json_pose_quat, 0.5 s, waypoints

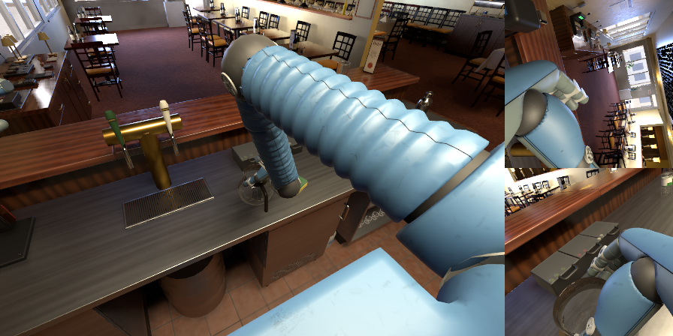R 769 -410 153, 65 30 -70, 43 -91 0, 127, tips 26 0 199, 37 153 200, 7 153 200, -22 155 194. L 711 227 655, 65 -76 11, -73 -57 38, 154, tips 26 17 196, 37 -167 199, 7 -168 200, -22 -169 194. Camera 99 -37 850, 67 -34 -65, -45 -89 0
{"right": {"position": [0.769, -0.410, 0.153], "rotation": [0.085, -0.899, -0.201, -0.380], "gripper": 0.127, "thumb": [0.026, 0.000, 0.199], "index": [0.037, 0.153, 0.200], "middle": [0.007, 0.153, 0.200], "ring": [-0.022, 0.155, 0.194]}, "left": {"position": [0.711, 0.227, 0.655], "rotation": [0.437, 0.649, -0.157, 0.603], "gripper": 0.154, "thumb": [0.026, 0.017, 0.196], "index": [0.037, -0.167, 0.199], "middle": [0.007, -0.168, 0.200], "ring": [-0.022, -0.169, 0.194]}}

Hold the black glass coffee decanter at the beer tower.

{"right": {"position": [0.775, -0.406, 0.148], "rotation": [0.086, -0.897, -0.199, -0.386], "gripper": 0.132, "thumb": [0.027, -0.004, 0.198], "index": [0.037, 0.154, 0.200], "ring": [-0.022, 0.154, 0.194]}}
